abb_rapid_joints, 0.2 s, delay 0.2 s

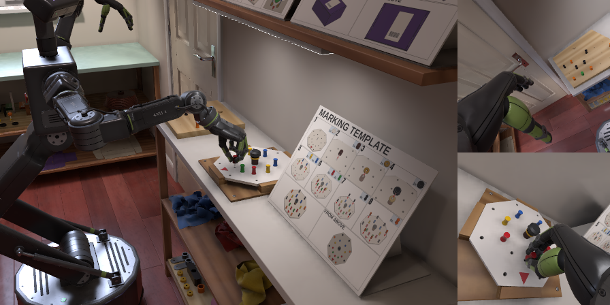R joints 47 86 -39 92 70 -60 27, 484 -556 64, 7 -3 -100, 95 -31 8, 2, tips 16 38 124, 24 56 126, 6 53 124, -10 43 56, -22 42 51. L joints 147 50 -79 118 114 -106 73, 287 174 343, 0 0 -100, -100 0 0, 96, tips 15 12 123, 21 -106 124, 4 -106 125, -13 -107 122, -28 -104 102. Torso joints 325. Base. Camera -25 -1737 685, 35 84 -42, 92 -38 0
T_ROB_R: MoveAbsJ [46.9,86.2,-39.0,92.4,69.9,-60.2,26.7], vmax, fine, tool0;
T_ROB_R: g_MoveTo 1.9;
T_ROB_R: Set_thumb [15.6,37.7,123.6];
T_ROB_R: Set_index [23.9,56.4,125.6];
T_ROB_R: Set_middle [5.6,52.8,124.3];
T_ROB_R: Set_ring [-10.3,42.9,56.0];
T_ROB_R: Set_little [-22.0,41.7,50.9];
T_ROB_L: MoveAbsJ [146.6,50.5,-78.9,118.4,114.3,-106.4,72.7], vmax, fine, tool0;
T_ROB_L: g_MoveTo 96.0;
T_ROB_L: Set_thumb [15.0,12.0,123.1];
T_ROB_L: Set_index [21.1,-105.6,124.2];
T_ROB_L: Set_middle [4.0,-106.2,125.3];
T_ROB_L: Set_ring [-12.6,-106.9,121.5];
T_ROB_L: Set_little [-28.1,-104.4,102.2];
Set_torso [325.0];
Set_base [0.0,0.0,0.0];

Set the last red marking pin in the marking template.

T_ROB_R: MoveAbsJ [44.9,86.6,-40.2,92.4,69.6,-57.1,27.6], vmax, fine, tool0;
T_ROB_R: g_MoveTo 0.0;
T_ROB_R: Set_thumb [17.8,54.8,116.9];
T_ROB_R: Set_index [21.0,43.9,120.6];
T_ROB_R: Set_middle [5.5,48.2,121.7];
T_ROB_R: Set_ring [-10.4,43.2,55.9];
T_ROB_R: Set_little [-21.5,41.7,50.8];
T_ROB_L: MoveAbsJ [146.5,50.3,-79.0,118.3,114.2,-106.3,72.7], vmax, fine, tool0;
